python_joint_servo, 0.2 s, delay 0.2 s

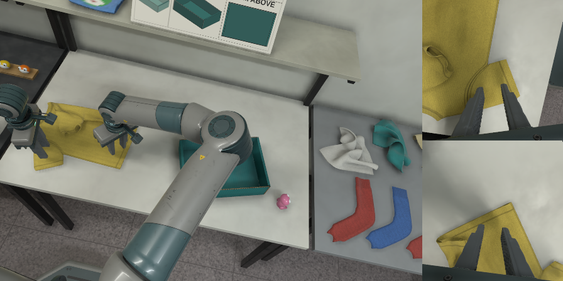R joints 105 25 -116 108 -85 60 26, 579 -62 809, 6 12 -99, -80 59 2, 32. L joints 82 40 -85 122 -97 91 8, 509 160 805, 2 -2 -100, -95 -30 -1, 32. Torso joints 585. Base. Camera 96 -346 1745, 54 -2 -84, 19 -97 14
right.servo_j([1.836, 0.435, -2.024, 1.878, -1.477, 1.047, 0.446])
right.gripper.move(0.032)
left.servo_j([1.430, 0.702, -1.491, 2.122, -1.689, 1.597, 0.146])
left.gripper.move(0.032)
torso.move(0.585)
base.move(0.000, 0.000, 0.000)

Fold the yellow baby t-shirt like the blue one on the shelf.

right.servo_j([1.808, 0.465, -1.997, 1.893, -1.446, 1.065, 0.083])
left.servo_j([1.431, 0.707, -1.531, 2.162, -1.692, 1.586, -0.032])
base.move(0.000, 0.000, 0.001)
